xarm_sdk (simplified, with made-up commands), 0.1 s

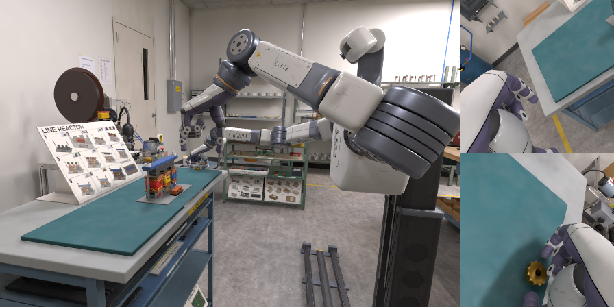R 741 -418 876, -1 0 -100, 100 -2 -1, 31, tips 16 15 107, 16 78 108, 6 43 74, -10 40 66, -21 39 59. L 470 370 1124, 0 0 -100, -100 0 0, 45, tips 15 -6 124, 15 -88 126, 7 -44 74, -10 -40 66, -21 -39 60. Base. Camera 277 977 1223, 20 -96 -18, -98 -21 2
right.set_servo_cartesian([741.3, -417.7, 875.6, -179.4, 0.0, 88.8])
right.set_gripper_position(271)
right.move_thumb(15.9, 15.1, 107.3)
right.move_index(15.8, 78.4, 107.7)
right.move_middle(6.4, 43.1, 74.4)
right.move_ring(-9.5, 40.0, 65.6)
right.move_little(-21.2, 38.9, 59.2)
left.set_servo_cartesian([470.1, 370.3, 1123.9, -180.0, 0.1, -90.1])
left.set_gripper_position(397)
left.move_thumb(15.0, -6.0, 124.1)
left.move_index(14.7, -87.6, 125.6)
left.move_middle(6.6, -44.0, 74.3)
left.move_ring(-9.7, -40.2, 65.7)
left.move_little(-20.9, -38.9, 59.6)
base.move(0.0, 0.0, 0.0)

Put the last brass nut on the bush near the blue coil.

right.set_servo_cartesian([741.4, -417.4, 870.6, -179.6, 0.0, 88.8])
right.set_gripper_position(272)
right.move_thumb(15.1, 14.7, 107.2)
right.move_index(15.2, 78.6, 107.9)
right.move_middle(6.4, 43.1, 73.7)
right.move_ring(-9.5, 40.0, 65.7)
right.move_little(-21.0, 38.9, 59.2)
left.set_servo_cartesian([469.9, 370.3, 1124.0, -180.0, 0.1, -90.1])
left.move_thumb(15.1, -5.8, 124.2)
left.move_index(14.8, -88.3, 125.5)
left.move_middle(6.7, -44.0, 74.0)
left.move_ring(-9.7, -40.2, 65.8)
left.move_little(-20.7, -38.9, 59.4)
base.move(0.0, -0.1, 0.0)
